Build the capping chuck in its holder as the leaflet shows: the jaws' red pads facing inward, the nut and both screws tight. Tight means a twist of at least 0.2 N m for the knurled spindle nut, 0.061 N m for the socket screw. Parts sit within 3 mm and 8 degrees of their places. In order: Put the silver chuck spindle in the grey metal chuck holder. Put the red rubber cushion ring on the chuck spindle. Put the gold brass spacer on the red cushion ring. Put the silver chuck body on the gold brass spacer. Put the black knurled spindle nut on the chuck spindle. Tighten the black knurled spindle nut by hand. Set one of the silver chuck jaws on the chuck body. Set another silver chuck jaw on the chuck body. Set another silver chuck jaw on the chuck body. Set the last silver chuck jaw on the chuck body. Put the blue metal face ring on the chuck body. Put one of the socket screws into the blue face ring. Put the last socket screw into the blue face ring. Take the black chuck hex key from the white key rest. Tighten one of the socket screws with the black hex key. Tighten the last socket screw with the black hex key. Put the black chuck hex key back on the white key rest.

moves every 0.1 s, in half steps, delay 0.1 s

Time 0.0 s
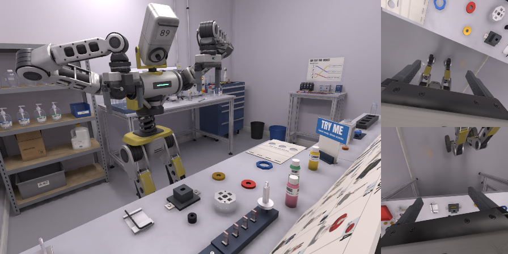C516 R438536426500600500568500573110e367495425 L515524457500600500432500427110e540480524

hold
L508500508
L521500523
L541500543
L558500562500498500500
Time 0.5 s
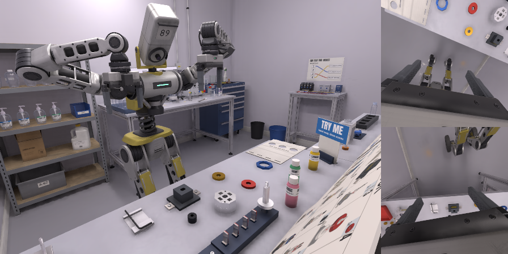C516 R438536426500600500568500573110e367495424 L519524462500600500432500427110e544480529

L570500574
L573500579500498500500e537512585
L573500579e529512587
L573498581502498500500
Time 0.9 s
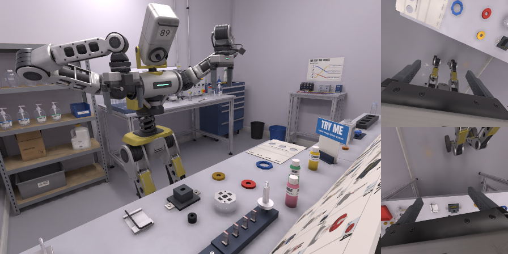C516 R438536426500600500568500573110e367495424 L535524479500600499433499426110e552483548

L573498581
L573500579500498500500
L573500577e509524576
L571500576502498500500e504522570
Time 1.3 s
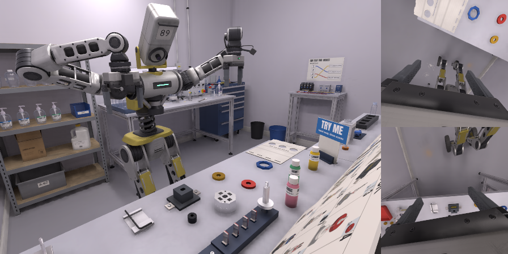C516 R438536426500600500568500573110e367495424 L551524496500600499434499425110e556489565

L560500564
L542500545
L525500527500498498500
L510500510
